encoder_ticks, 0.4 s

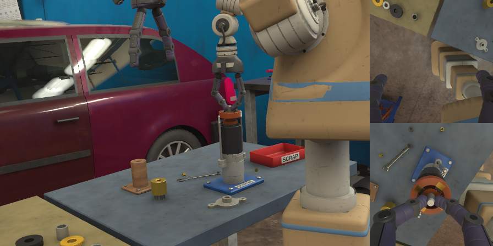R joints 129 27 -121 128 -60 20 5, 312 -211 246, 0 0 -100, -100 -3 0, 6, tips 0 -13 145, 0 10 146. L joints 159 28 -122 115 -71 54 -102, 301 239 426, 0 0 -100, 0 -100 0, 126, tips 0 75 146, 0 -74 147. Torso joints 561. Base. Camera -158 1050 470, 43 -88 -19, -90 -43 -7
3517,2357,670,3499,1362,2273,2102,6,0,-13,145,0,10,146,3856,2370,655,3356,1238,2668,891,126,0,75,146,0,-74,147,561,0,0,2048

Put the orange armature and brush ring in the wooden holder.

3583,2369,705,3484,1332,2365,2089,0,0,10,133,0,-24,124,3856,2371,655,3358,1239,2668,892,126,0,75,146,0,-74,147,561,0,0,2048
